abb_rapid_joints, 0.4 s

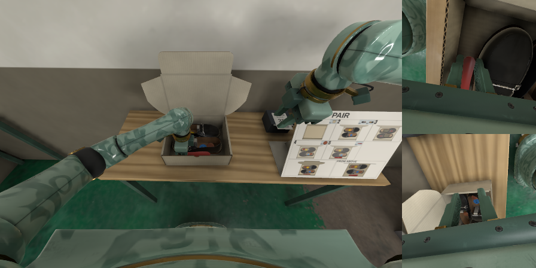R joints 111 62 -94 131 120 -102 9, 404 -237 1087, 25 5 -97, -97 -1 -25, 30. L joints 53 19 -66 93 97 -126 17, 422 78 843, -7 3 -100, 100 -1 -7, 20. Torso joints 350. Base. Head 0 53. Camera 129 1 1379, 60 0 -80, 0 -100 0
T_ROB_R: MoveAbsJ [110.6,62.4,-94.1,130.7,120.0,-101.7,9.4], vmax, fine, tool0;
T_ROB_R: g_MoveTo 30.4;
T_ROB_L: MoveAbsJ [53.3,18.6,-66.4,92.7,97.0,-125.7,17.0], vmax, fine, tool0;
T_ROB_L: g_MoveTo 20.1;
Set_torso [350.4];
Set_base [0.0,0.0,0.0];
Set_head [0.0,53.4];

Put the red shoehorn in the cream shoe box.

T_ROB_R: MoveAbsJ [111.0,62.5,-94.0,131.0,120.3,-101.9,9.6], vmax, fine, tool0;
T_ROB_L: MoveAbsJ [53.7,19.1,-66.7,93.5,97.9,-125.8,17.7], vmax, fine, tool0;
T_ROB_L: g_MoveTo 30.1;
Set_torso [349.0];
Set_base [0.2,-0.3,-0.1];
